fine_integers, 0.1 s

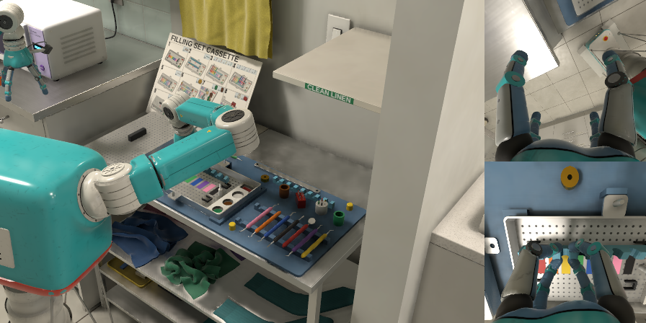R 511 -242 799, 22 -6 -97, -88 -44 -17, 17, tips 0 -15 122, 16 0 122, 0 15 122, -15 0 122. L 410 249 1010, 0 0 -100, 0 -100 0, 126, tips 0 73 123, 73 0 123, 0 -73 123, -73 0 123. Base. Camera -861 -921 1789, 78 29 -55, 35 -94 0
51083,-24238,79852,-25934,16174,-3345,1654,0,-1511,12199,1596,0,12242,0,1483,12168,-1484,0,12164,41016,24891,101002,-31413,-14,-6,12610,0,7272,12312,7280,0,12308,0,-7277,12310,-7279,0,12309,0,0,0

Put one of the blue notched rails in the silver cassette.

51087,-24222,79866,-25941,16178,-3346,159,0,463,10981,-1402,-100,10042,200,-1118,10468,1116,-100,10564,41019,24900,100999,-31414,-16,-10,12610,0,7273,12312,7280,0,12308,0,-7277,12309,-7280,0,12308,3,0,-1
